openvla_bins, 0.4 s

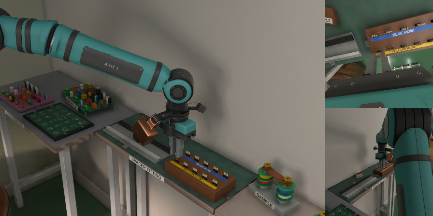R 44 136 1227, -1 89 46, 69 34 -64, 14. Base. Camera 764, 1 -89 -46

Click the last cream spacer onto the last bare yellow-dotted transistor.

127 132 129 128 128 128 18 128 128 128
